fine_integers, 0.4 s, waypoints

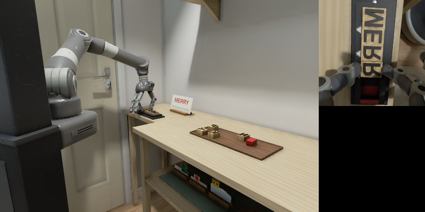R 661 -34 42, -11 -14 -98, -85 52 2, 35, tips 0 -31 175, 30 95 177, 0 27 177, -30 95 177. Base. Camera -418 -599 306, 90 40 -20, 40 -92 -2
66134,-3405,4198,14568,-25953,1034,3485,0,-3085,17535,3034,9480,17655,0,2730,17743,-3034,9461,17661,0,0,0

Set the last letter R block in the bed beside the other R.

66111,-3434,4090,14556,-25971,1047,4182,0,-3380,17544,3034,9467,17664,0,3118,17733,-3034,9541,17545,-2,-3,-5
